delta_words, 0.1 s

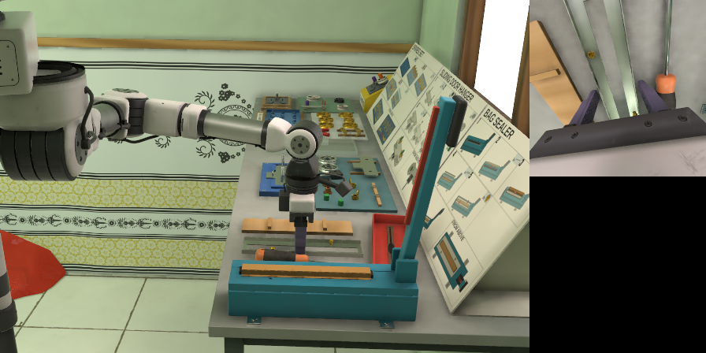R 79 591 1166, 0 100 0, -5 0 -100, 70. Base. Camera 1423, 0 36 93, 100 -1 0

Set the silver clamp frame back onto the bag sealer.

R right 0 close 8 B500500500
